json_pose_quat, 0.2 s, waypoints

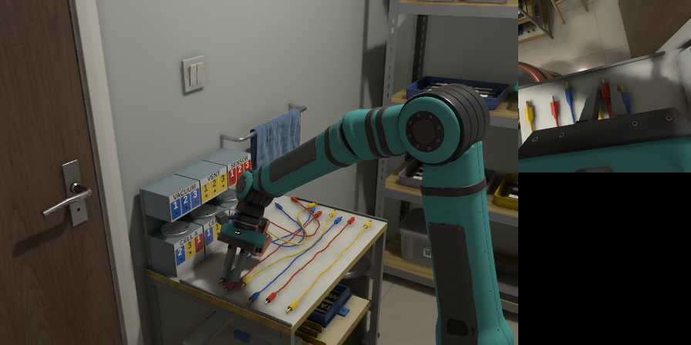R 639 168 33, -16 49 -85, 95 31 0, 20. Base. Camera -283 763 769, 74 -55 -39, -61 -79 -2
{"arm": {"position": [0.639, 0.168, 0.033], "rotation": [0.218, -0.564, -0.781, -0.158], "gripper": 0.020}, "base": [0.000, 0.000, 0.000]}

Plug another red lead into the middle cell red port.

{"arm": {"position": [0.640, 0.168, 0.028], "rotation": [0.218, -0.567, -0.778, -0.159]}}
